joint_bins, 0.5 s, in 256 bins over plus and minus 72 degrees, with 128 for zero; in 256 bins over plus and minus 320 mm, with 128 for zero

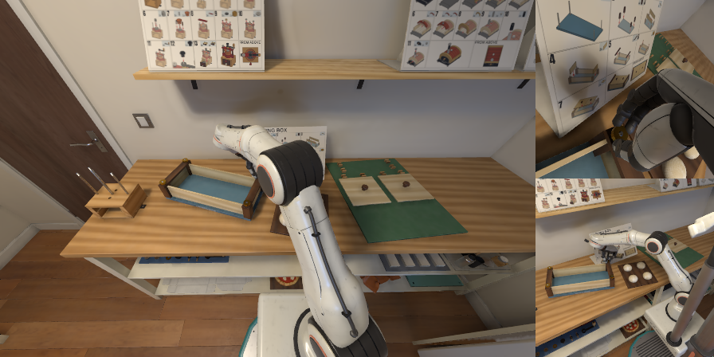R joints -30 36 78 -65 89 84, 683 199 1007, 1 0 -100, 39 -92 0, 17, tips 18 47 175, 35 85 177, 9 85 178, -15 61 79, -31 59 72. Torso joints 544. Base. Head 0 44. Camera 24 158 1615, 72 0 -70, 0 -100 0

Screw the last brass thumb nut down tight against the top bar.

129 145 99 120 169 132 1 129 128 128 128 128 128 128 128 128 128 128 128 128 128 128 128 128 128 128 128 128
